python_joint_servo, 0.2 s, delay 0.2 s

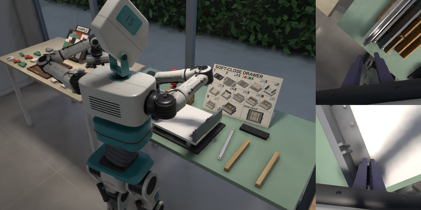R joints 94 15 -102 116 -99 88 143, 358 -44 64, 16 -14 -98, -65 -76 0, 8. L joints 106 82 -84 123 105 -107 -95, 330 361 213, 0 0 -100, 65 -76 0, 32. Torso joints 400. Base. Camera -817 -703 1027, 72 42 -56, 48 -88 -4
right.servo_j([1.641, 0.255, -1.782, 2.024, -1.724, 1.535, 2.491])
right.gripper.move(0.008)
left.servo_j([1.845, 1.423, -1.459, 2.153, 1.824, -1.868, -1.663])
left.gripper.move(0.032)
torso.move(0.400)
base.move(0.000, 0.000, 0.000)

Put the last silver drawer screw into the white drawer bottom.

right.servo_j([1.642, 0.259, -1.782, 2.027, -1.724, 1.536, 2.490])
right.gripper.move(0.018)
